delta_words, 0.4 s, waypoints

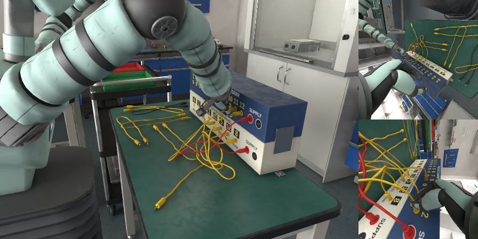R 154 299 747, 60 78 18, -23 -5 97, 0, tips 15 33 105, 14 47 105, 6 38 53. L -139 55 1100, 51 71 48, -31 -37 87, 8, tips 12 -25 104, 13 -54 105, 6 -37 63. Base. Camera 458, 0 39 92, 100 1 0

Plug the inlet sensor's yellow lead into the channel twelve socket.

R right 12 down 1 away 4 tipaway 0t499513495i502489496m500500500 L right 2 down 1 tipaway 0 open 1t500501500i500500500m500500499 B500500500
